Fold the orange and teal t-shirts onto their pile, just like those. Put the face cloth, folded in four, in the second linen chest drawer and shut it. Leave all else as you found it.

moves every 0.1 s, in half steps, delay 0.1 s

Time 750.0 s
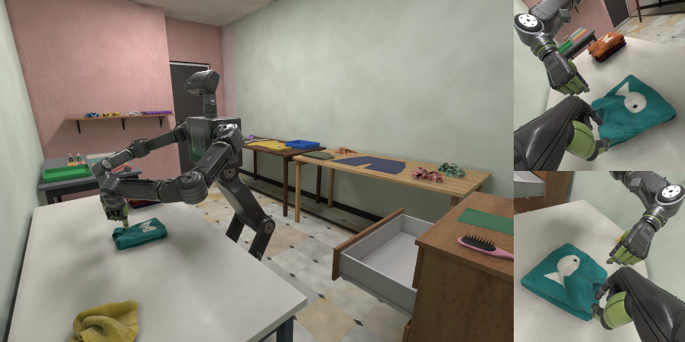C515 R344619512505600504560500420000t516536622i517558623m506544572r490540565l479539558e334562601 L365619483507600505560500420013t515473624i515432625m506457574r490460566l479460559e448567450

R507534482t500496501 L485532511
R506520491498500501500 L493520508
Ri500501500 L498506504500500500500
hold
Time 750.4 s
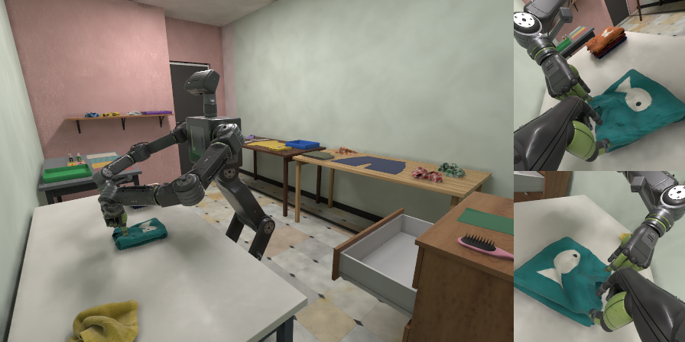C515 R345628507504600503560500420014t515526625i515566626m507544575r490540566l479539559e336566597 L361628485507600505560500420016t515475624i515432626m506457574r490460566l479460559e444570453

L503496500
hold
hold
hold
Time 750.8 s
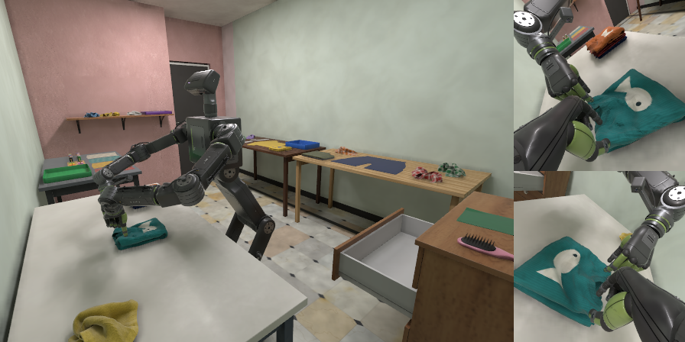C515 R345628507504600503560500420014t515526625i515567625m507544575r490540566l479539559e336566597 L362628485507600505560500420016t515475624i515432626m506457574r490460566l479460559e444570453

L500498500
hold
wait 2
R501514502495500496500 L501512502504500505500
R500528503490502493500 L501528502508500507500
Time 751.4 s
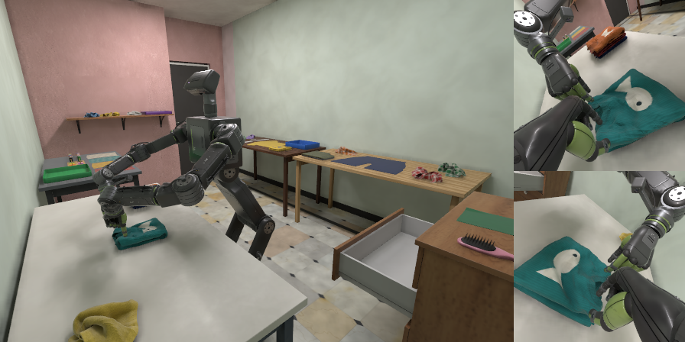C515 R345628507504600503560500420014t515526625i515567625m507544575r490540566l479539559e336566597 L361628485507600505560500420016t515475624i515432626m506457574r490460566l479460559e444570453

R501534504492500493500 L503534500
R500528503 L501530502
R499524506 L501526502
R497518510 L503522500
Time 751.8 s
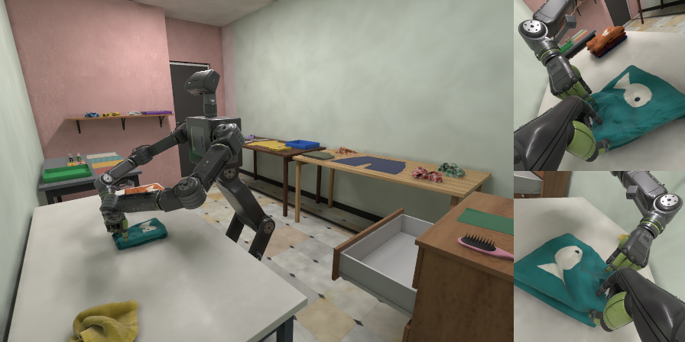C515 R345635508508600498559494420014t515526625i515567625m507544575r490540566l479539559e338570598 L361635485504600509560504420016t515475624i515432626m506457574r490460566l479460559e444574455

R495512511 L503514500
R494508512 L503508500
R494506512
R494504509 L501500502
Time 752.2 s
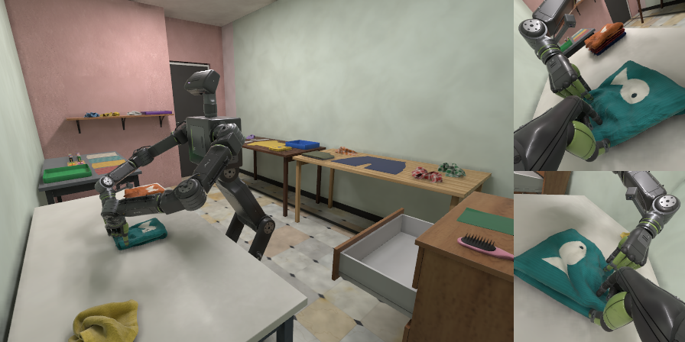C515 R344638509508600498559494420014t515526625i515567626m507544575r490540566l479539559e339572599 L361639485504600509560504420016t515475624i515432626m506457574r490460566l479461559e444576456

hold
hold
L503498500
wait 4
L501500502
hold
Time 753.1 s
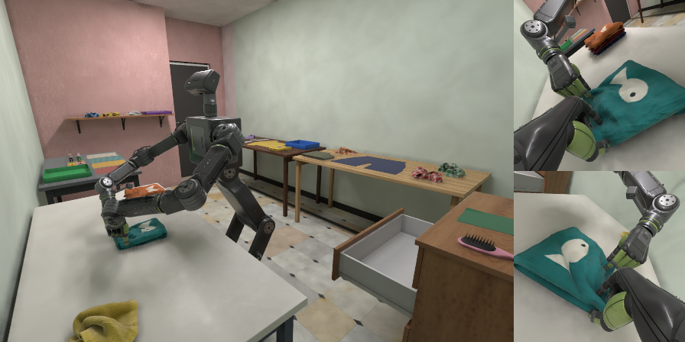C515 R343639510508600498559494420014t515526625i515567626m507544575r490540566l479539559e339572599 L361639485504600509560504420016t515475624i515432626m506457574r490460566l479461559e444576456

hold
hold
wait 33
R502502503492502496500e500504507
R501504504487502492500 Lt501499500
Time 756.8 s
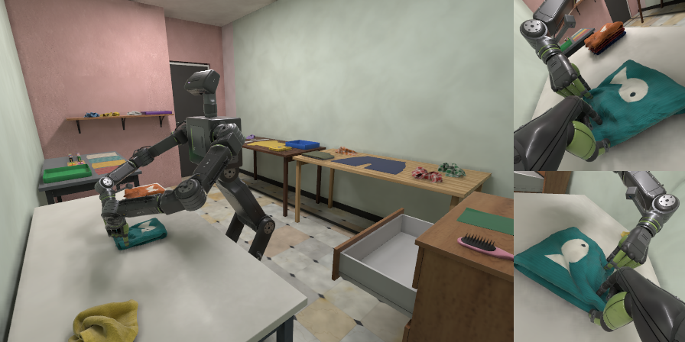C515 R343639510509600497559493420014t515526625i515567626m507544575r490540566l479539559e339572599 L361639485504600509560504420016t515475624i515432626m506457574r490460566l479460559e444576456

R501504504490502493500
hold
L503498500
hold
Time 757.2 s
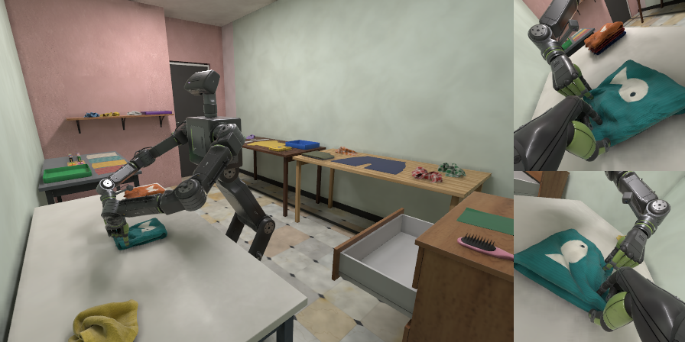C515 R343640511513599491558486420014t515526625i515567626m507544575r490540566l479539559e340574602 L361639485504600509560504420015t516474624i515432626m506457574r490460566l479461559e444576456

hold
Lt499501500
hold
R501500502 L501502502
R501506502 L503508500
R501510502 L503512500
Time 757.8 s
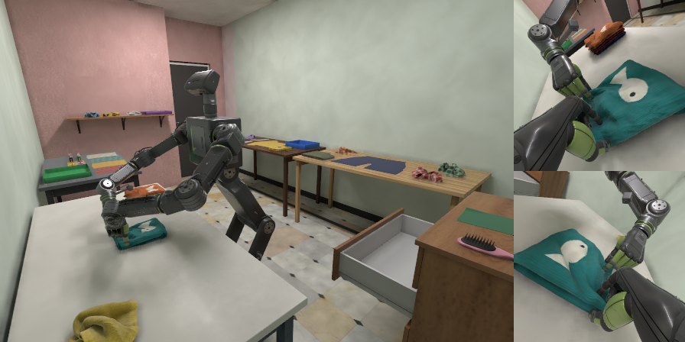C515 R343640511513599491558486420014t515526625i515567626m507544575r490540566l479539559e340574601 L361639485504600509560504420016t515475624i515432626m506457574r490460566l479460559e444576456

R500512500 L502514499
R501510502 L502512499
R501510502 L503508500
hold
